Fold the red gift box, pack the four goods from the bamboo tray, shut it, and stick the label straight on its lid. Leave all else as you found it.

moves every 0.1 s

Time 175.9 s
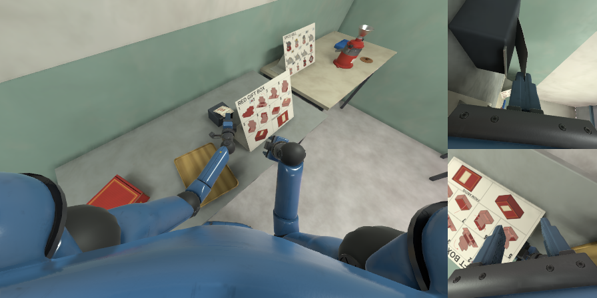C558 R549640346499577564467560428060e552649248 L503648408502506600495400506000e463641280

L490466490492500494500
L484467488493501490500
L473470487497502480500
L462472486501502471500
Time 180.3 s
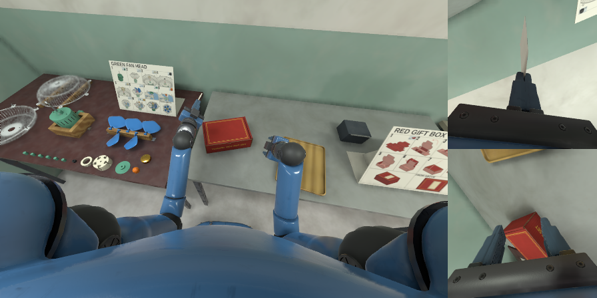C558 R549640346499576564467560428060e552649248 L466615393516500599417445513000e447648262

R479504537494487501500 L525513488500509515500
R476506545492484501500 L531516486500512518500
R476508546491484500500 L531516485500512519500
R475508546489485500500 L531516483500512520500
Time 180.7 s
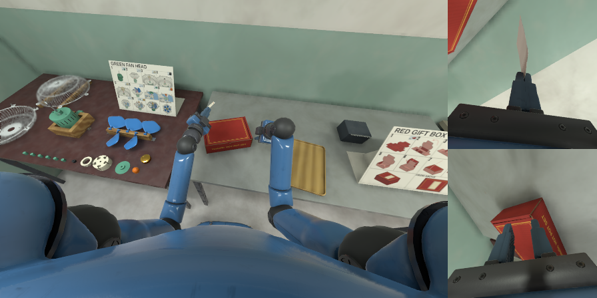C558 R538643367484584551486550414030e551644270 L480622385532507595440424526000e446648258

R476508544486486500500 L531516483500512519500
R477508542484487499500 L530516484500512518500
R478508540483488499500 L529515485499511518500
R480505535484490500500 L525514486499510516500
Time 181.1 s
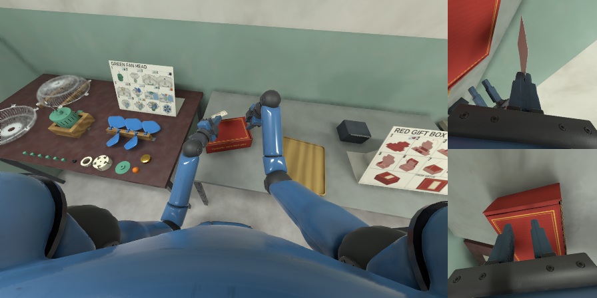C558 R528646385477594525504527404030e548630296 L493628379544518588469411534000e447648256

R482501528485491500500 L521512488500509513500
R482499524485492500500 L519510489500508512500
R483496520486493499500 L517509490500507511500
R484494515488493499500 L515509492500506509500
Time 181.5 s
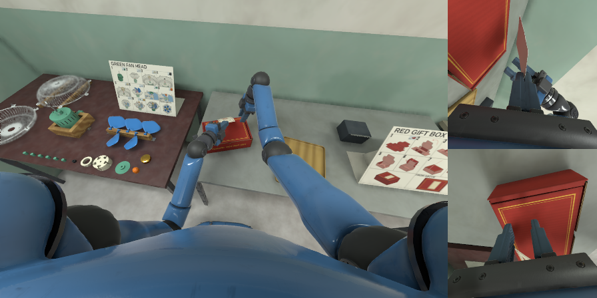C558 R521645395476597501516505401030e544609315 L501632374549526583489408536000e447648256

R489496509492496500500 L509507495500503506500
hold
R500500500500500500500 L501500499500501500500
L500500499
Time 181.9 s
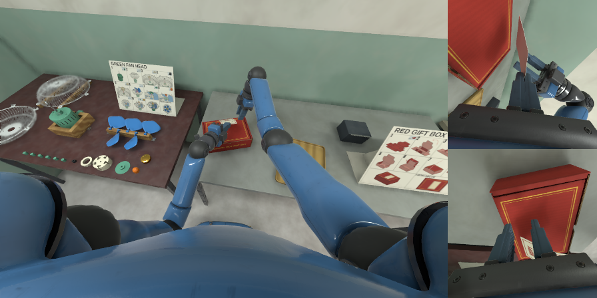C558 R519644397476597496518500402030e542599321 L503633373550528582493407536000e448648256

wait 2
L500501500
L500501500
R500501500
hold
